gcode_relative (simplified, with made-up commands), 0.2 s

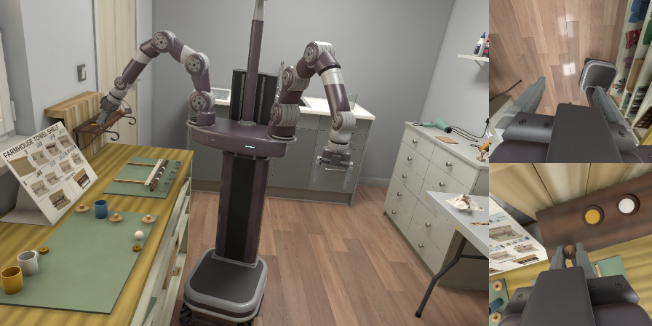R 124 -662 250, 7 -50 -86, -99 -14 0, 23. L 338 415 253, 0 0 -100, 0 -100 0, 94. Base. Camera 1524 352 739, -91 -20 -37, -25 96 10

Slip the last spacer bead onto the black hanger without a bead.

T1 G91 G1 X0.1 Y-0.5 Z-4.5 A0.0 B0.0 C0.0 S0.5
